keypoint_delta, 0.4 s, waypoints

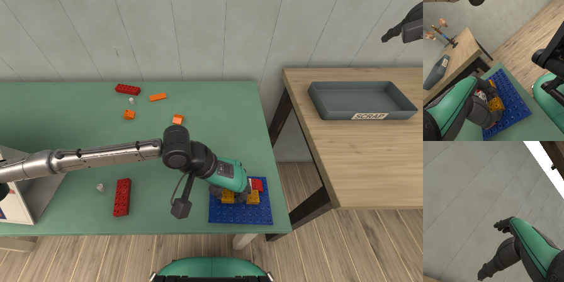R 406 151 475, 7 58 81, 5 -82 57, 96, tips 15 -12 123, 21 106 124, 4 106 125, -13 107 122, -28 104 102. L 44 465 166, 1 100 -1, -100 2 5, 25, tips 16 -25 124, 24 -65 125, 8 -65 125, -10 -42 56, -22 -42 51. Base. Head 0 43. Camera 492, 0 81 59, 100 0 0

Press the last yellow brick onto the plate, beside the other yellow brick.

R501501501499499500499500500 L500500500495500501504500500t500501500i500499500m500499500r500500500l501501500 B500500500 E499499
